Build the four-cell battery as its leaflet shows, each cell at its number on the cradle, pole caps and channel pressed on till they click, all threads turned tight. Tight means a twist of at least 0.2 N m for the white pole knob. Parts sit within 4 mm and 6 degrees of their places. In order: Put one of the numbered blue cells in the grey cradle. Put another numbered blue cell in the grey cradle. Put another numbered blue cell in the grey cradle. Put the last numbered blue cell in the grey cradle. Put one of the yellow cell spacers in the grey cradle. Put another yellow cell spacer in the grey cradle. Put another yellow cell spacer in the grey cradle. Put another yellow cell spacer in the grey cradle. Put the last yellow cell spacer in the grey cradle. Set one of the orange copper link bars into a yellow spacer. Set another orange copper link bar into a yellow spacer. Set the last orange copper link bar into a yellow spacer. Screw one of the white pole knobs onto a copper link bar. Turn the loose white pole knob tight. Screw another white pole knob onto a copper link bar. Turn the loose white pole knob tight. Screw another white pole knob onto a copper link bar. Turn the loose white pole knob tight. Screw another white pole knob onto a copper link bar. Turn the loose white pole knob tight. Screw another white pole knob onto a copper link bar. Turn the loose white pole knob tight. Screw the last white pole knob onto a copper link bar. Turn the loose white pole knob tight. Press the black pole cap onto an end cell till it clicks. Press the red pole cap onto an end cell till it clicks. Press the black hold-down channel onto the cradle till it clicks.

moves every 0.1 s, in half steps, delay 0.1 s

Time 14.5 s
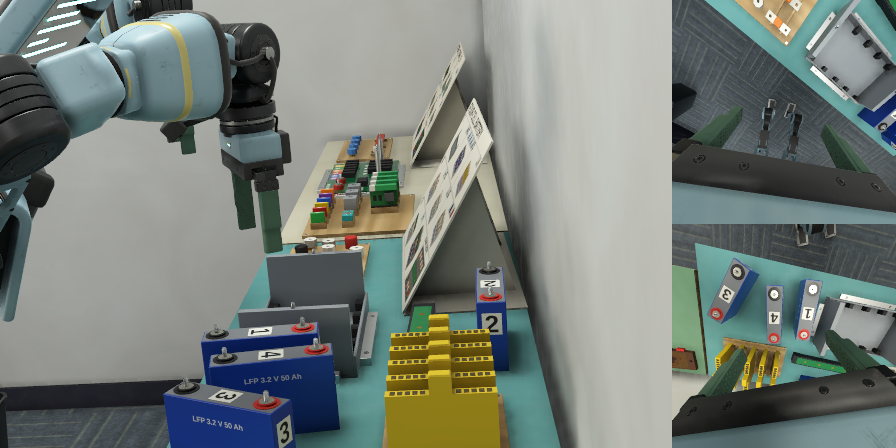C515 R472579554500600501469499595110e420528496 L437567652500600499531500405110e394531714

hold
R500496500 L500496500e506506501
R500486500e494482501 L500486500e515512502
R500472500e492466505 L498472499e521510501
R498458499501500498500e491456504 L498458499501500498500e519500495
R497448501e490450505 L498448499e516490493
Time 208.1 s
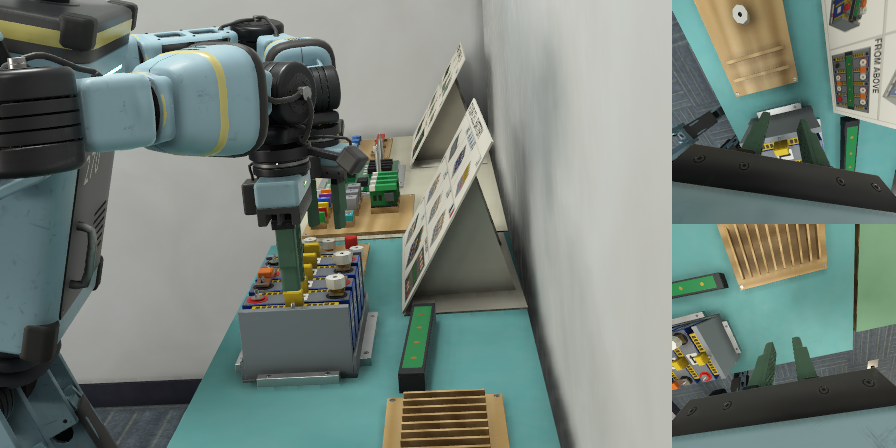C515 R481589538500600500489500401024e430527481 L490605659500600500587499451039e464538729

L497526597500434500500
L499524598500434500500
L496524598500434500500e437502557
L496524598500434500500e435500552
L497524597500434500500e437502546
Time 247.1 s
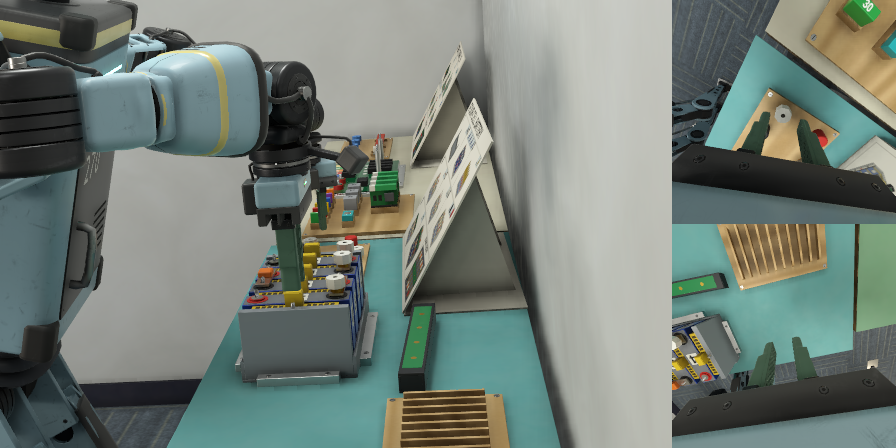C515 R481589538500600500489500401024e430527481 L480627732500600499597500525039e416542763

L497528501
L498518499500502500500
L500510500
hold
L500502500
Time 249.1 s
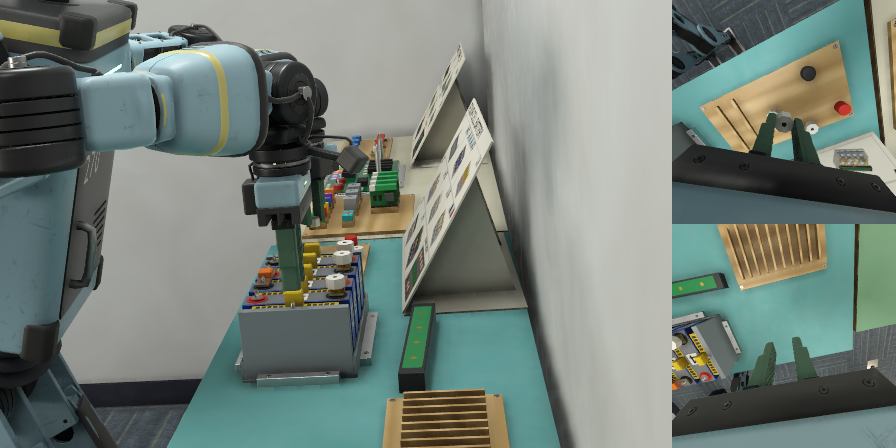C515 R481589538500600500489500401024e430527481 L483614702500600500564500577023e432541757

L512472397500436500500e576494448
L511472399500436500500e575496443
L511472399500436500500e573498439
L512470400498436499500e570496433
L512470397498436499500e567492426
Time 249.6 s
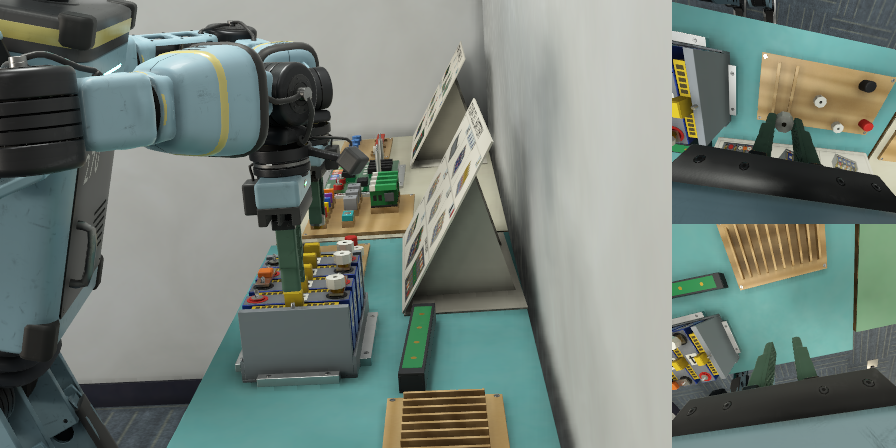C515 R481590538500600500489500401024e430527481 L486607674500600500510500599023e452540743

L512472397500436500500
L511474399500436500500
L512478397498436499500
L510484396498436499500
L510488396500434500500
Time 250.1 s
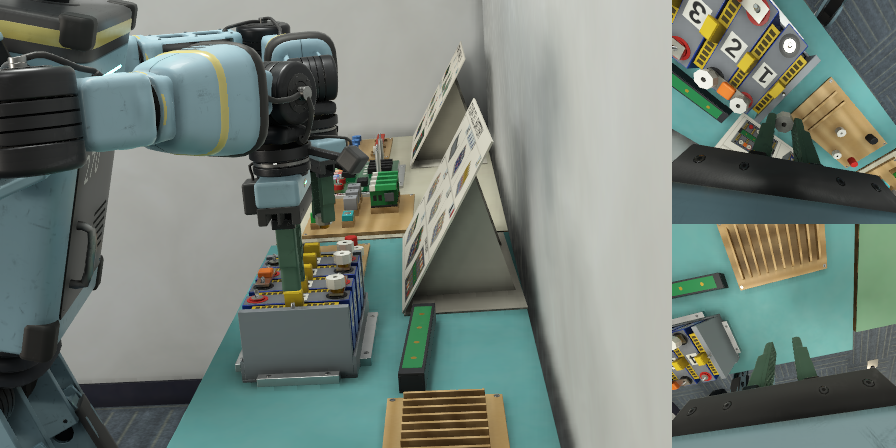C515 R481589538500600500489500401024e430527481 L489599647500600500453500588023e469539721

L511492394500434500500
L512496392498434499500e527496399
L513500395498434499500
L510502403498438499500
L507512427498454499500
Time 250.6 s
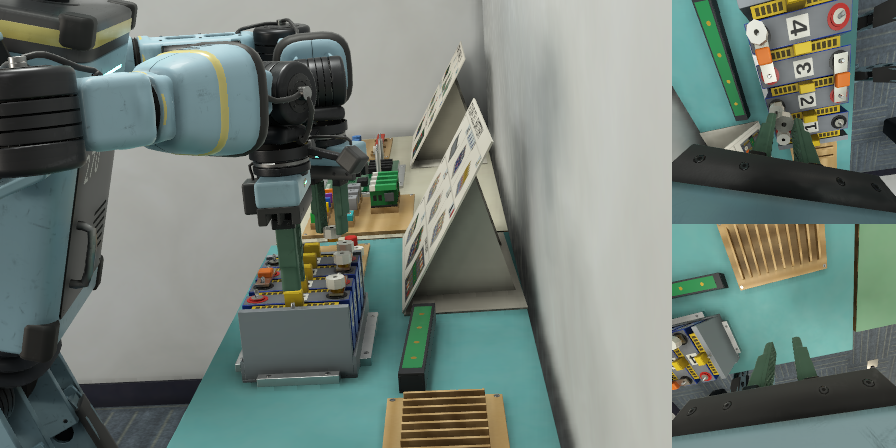C515 R481589538500600500489500401024e430527481 L492597618499600499411500545023e477539694

L506520452498470499500
L503522476500484500500
L501516494
L500510500
L500506500
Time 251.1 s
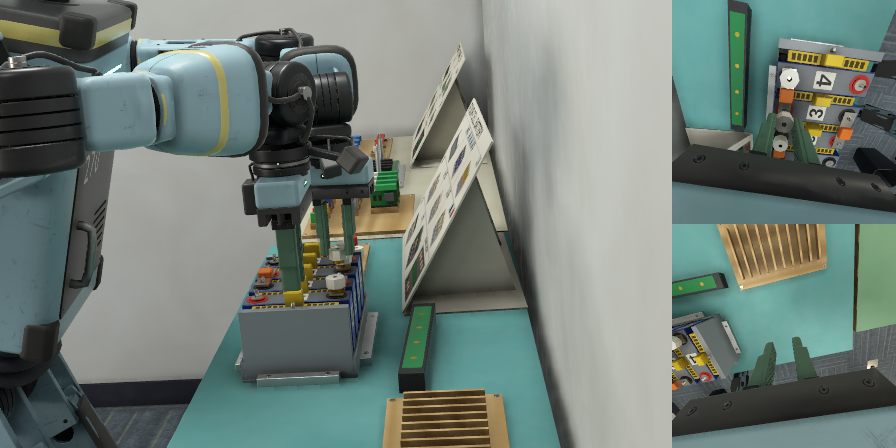C515 R481589538500600500489500401024e430527481 L493602606500600499402500521023e478542683

L500504500
hold
hold
hold
hold
L499510502
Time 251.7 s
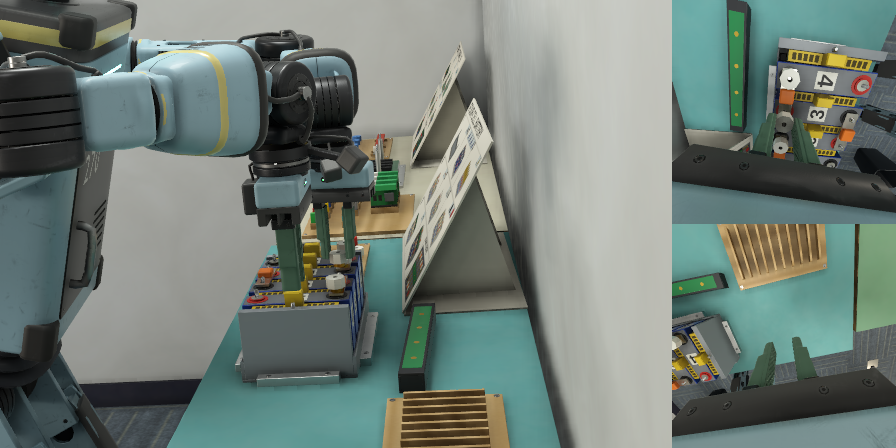C515 R481589538500600500489500401024e430527481 L493603606500600499402500521023e478542683

L497518501
L497520501
L500516500
L500510500
hold
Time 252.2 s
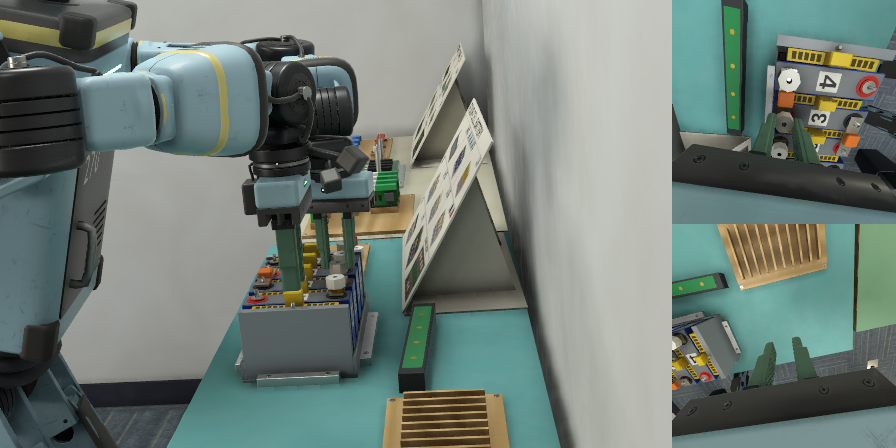C515 R481589538500600500489500401024e430527481 L493606606500600499402500521023e478544683

hold
L500504500500546500500
L500504500500592500500
L500504500500612500500
L500504500500614500500
L500504500500616500500
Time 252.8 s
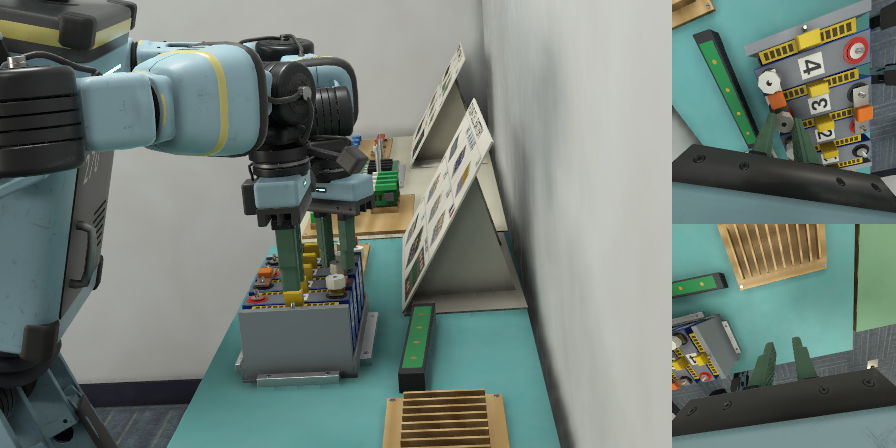C515 R481589538500600500489500401024e430527481 L493606606500600499426500568023e478544682

L500504500500614500500
L500504500500614500500
L500504500500614500500
L499504502500614500500
L499504502500616500500
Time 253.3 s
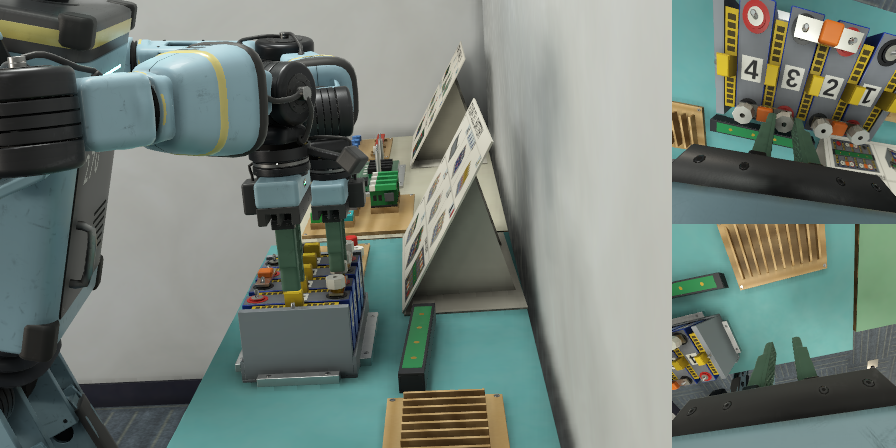C515 R481589538500600500489500401024e430527481 L493606606500600499522501598023e478543682

L499504502500614500500
L499504502500614500500
L499504502500616500500e500490500
L499504502500614500500
L501504503500614500500
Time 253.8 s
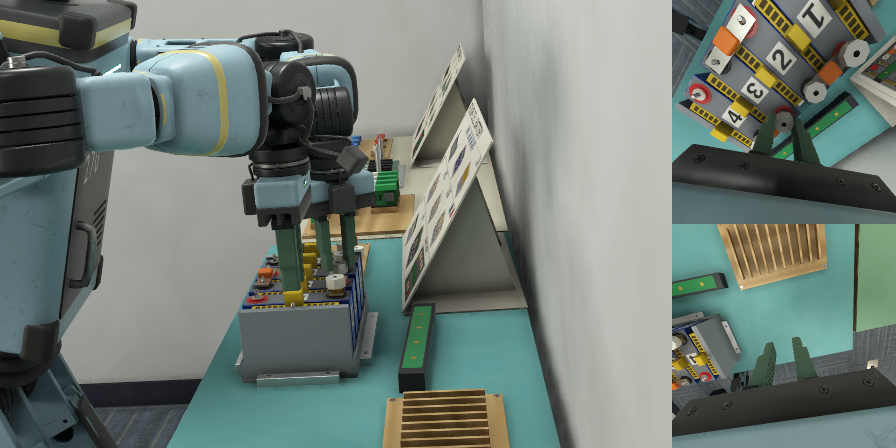C515 R481589538500600500489500401024e430527481 L493606606500600499596500529023e478541682

L501504503500614500500
L501504503500614500500
L501504503500614500500
L502504501500614500500
L502504501500616500500
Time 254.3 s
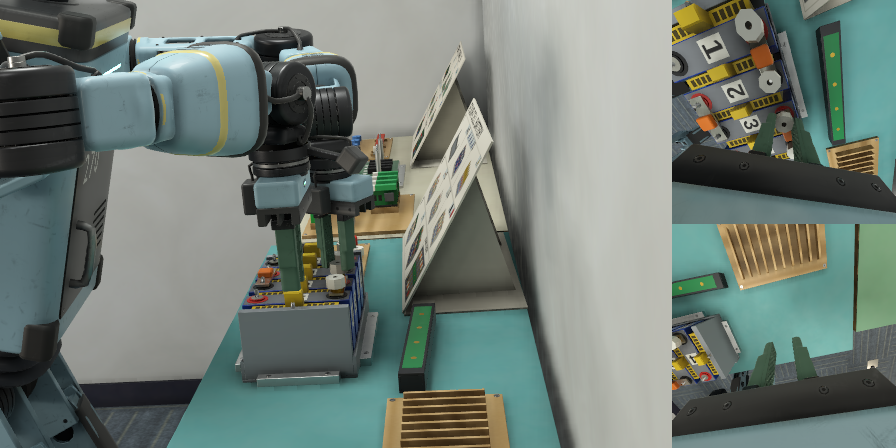C515 R481589537500600500489500401024e430527481 L493606606500600499574500432023e478541682

L502504501500614500500
L502504501500614500500
L502504501500614500500
L502504501500614500500
L502504501500614500500
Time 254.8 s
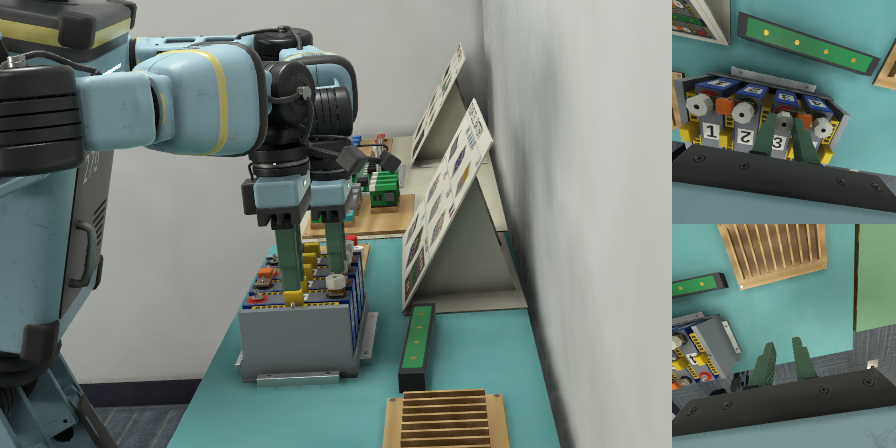C515 R481589538500600500489500401024e430527481 L493606606500600499478499403023e478540682

L502504501500608500500
L502504501500574500500
L502504501500538500510
L502502501500520500500
L500500500500506500500
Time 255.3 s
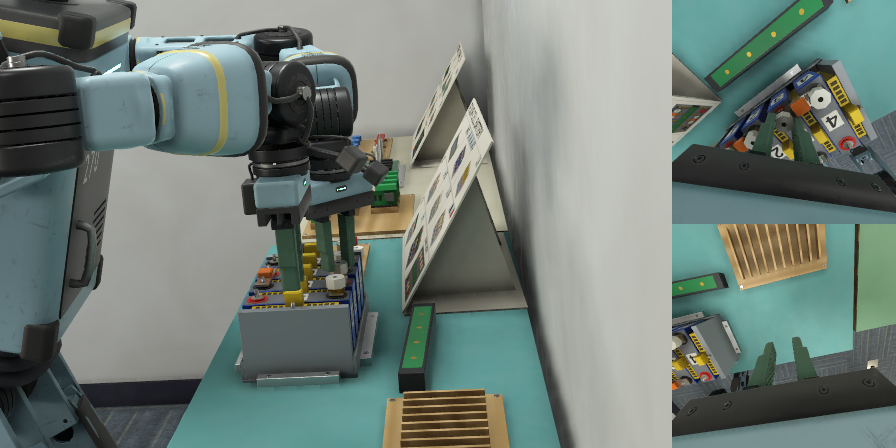C515 R481589538500600500489500401024e430527481 L493607607500600499417499445030e478540682

L500498500500462500500
L498498499500416500500
L500500500500392500500e500494500
L500500500500388500500
L500500500500388500500
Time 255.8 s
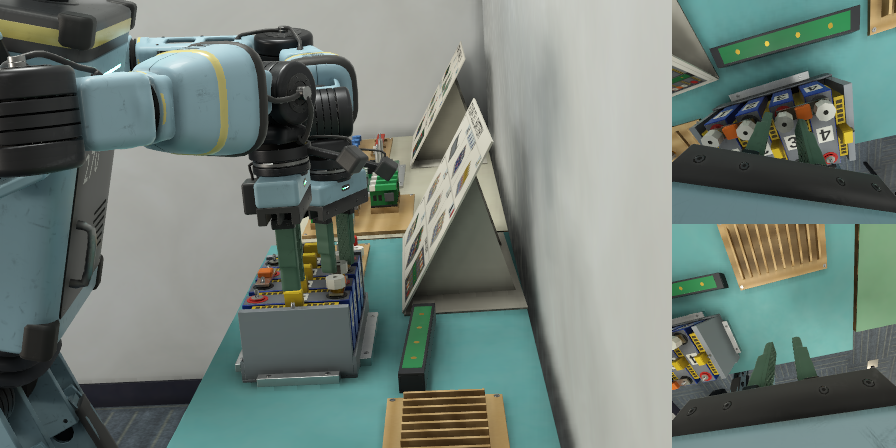C515 R481589538500600500489500401024e430527481 L493607607500600499451499413033e478540682

L500500500500388500500
L500500500500386500500
L500500500500386500500
L500500500500388500500
L500500500500388500500
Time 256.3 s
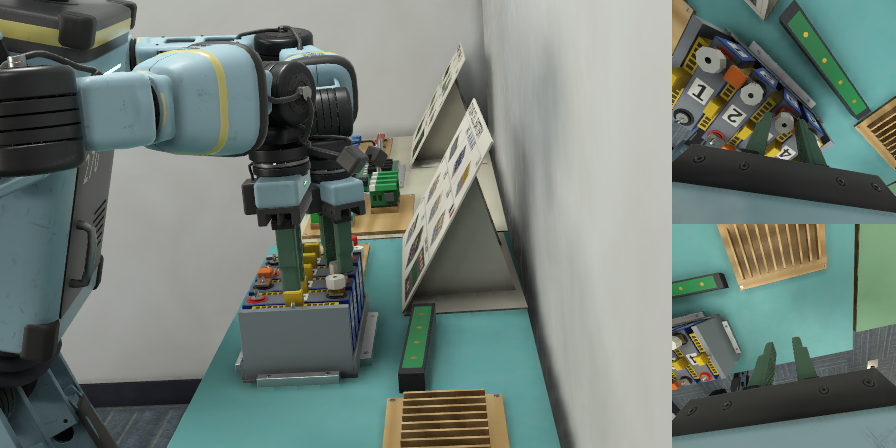C515 R481589538500600500489500401024e430527481 L493607607500600500551500414033e478540682

L500502500500388500500
L500502500500388500500
L500500500500386500500
L500500500500386500500
L500500500500386500500e502496501
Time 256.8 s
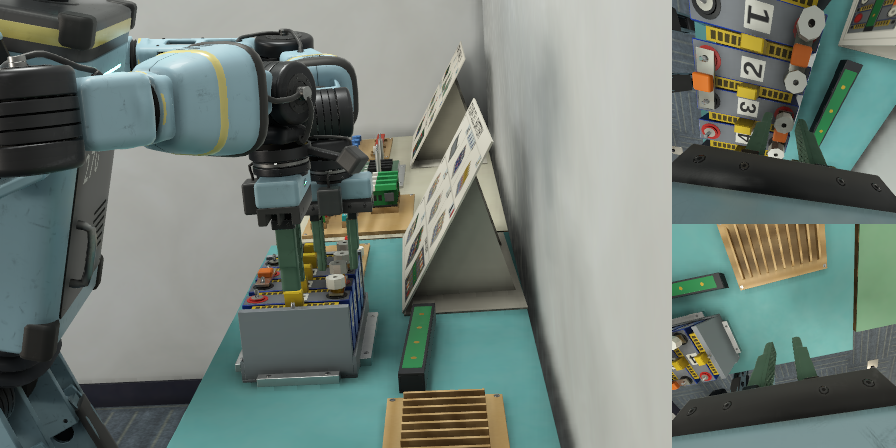C515 R481589538500600500489500401024e430527481 L493607606499600499600501501033e478542682

L500500500500388500500
L500500500501388498500
L500500500500388500500
L500500500500388500500
L500500500500386500500
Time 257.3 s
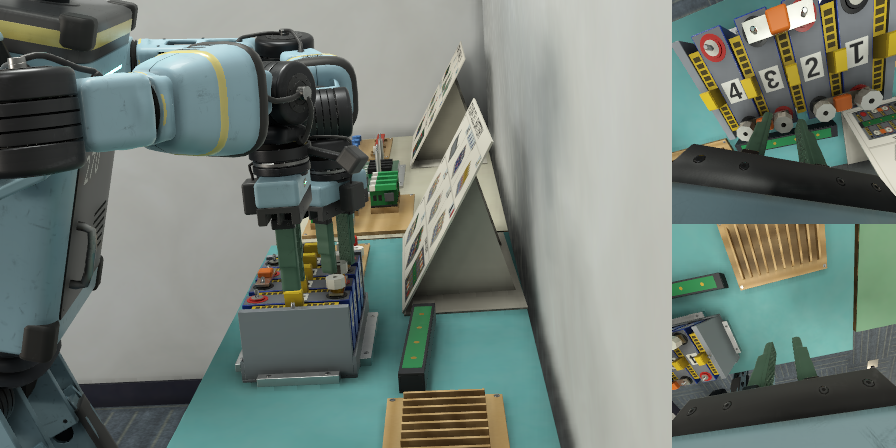C515 R481589538500600500489500401024e430527481 L493607606500600499549501587033e478542682

L500500500500386500500
L500500500500386500500
L500500500500388500500
L500500500500388500500
L500500500500388500500
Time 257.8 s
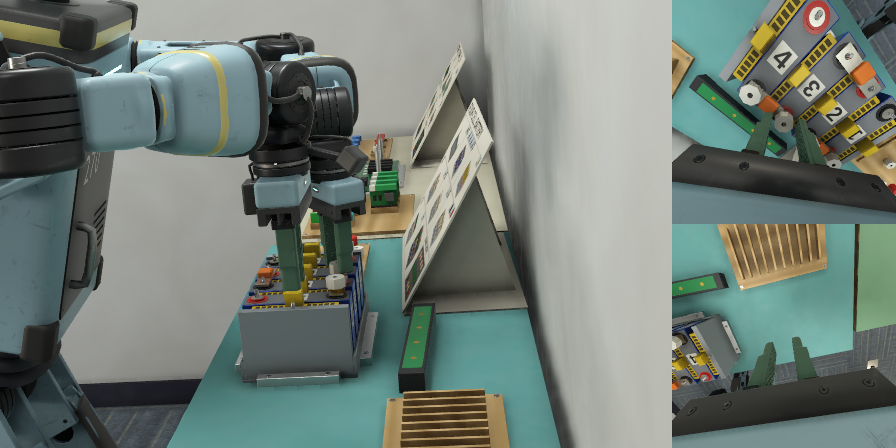C515 R481589538500600500489500401024e430527481 L493607606500600499449501586033e478543682

L500500500500394500486e500498500
L500500500500428500500
L500500500500466500500
L500502500500488500500
hold
